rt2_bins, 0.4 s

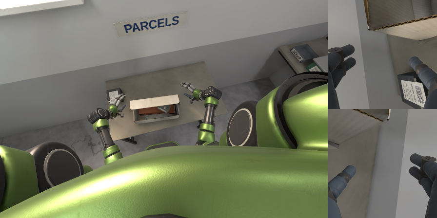R 512 -254 1032, 72 57 -38, 30 24 92, 88, tips 0 -53 146, 12 52 147, -12 52 147. L 511 195 1025, 73 -57 -38, -30 23 -92, 88, tips 0 53 145, 12 -52 147, -12 -52 147. Base. Head -12 69. Camera 102 -16 1813, 35 -7 -94, -20 -98 0

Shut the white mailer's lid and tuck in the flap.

0 121 131 132 128 127 128 78 128 128 128 128 128 128 128 128 128 121 131 131 127 126 128 75 128 128 128 128 128 128 128 128 128 94 143 117 128 128
